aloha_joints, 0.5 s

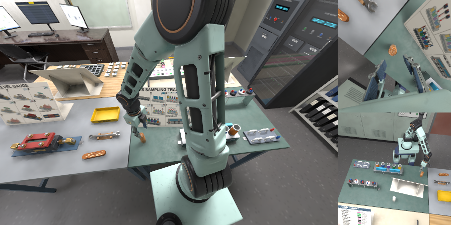R joints 0 23 33 128 -23 34 0, 351 178 165, 0 -1 -100, 76 -65 0, 60. Torso joints 445. Base. Head -16 52. Camera -8 115 754, 59 -17 -79, -28 -96 0
[-0.002, 0.410, 0.573, 2.239, -0.399, 0.597, 0.007, 0.44, 0.445, 0.000, 0.000, 0.000, -0.280, 0.906]

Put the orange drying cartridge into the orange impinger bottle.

[-0.072, 0.475, 0.530, 2.217, -0.451, 0.551, 0.075, 0.44, 0.445, 0.000, 0.000, 0.000, -0.280, 0.905]
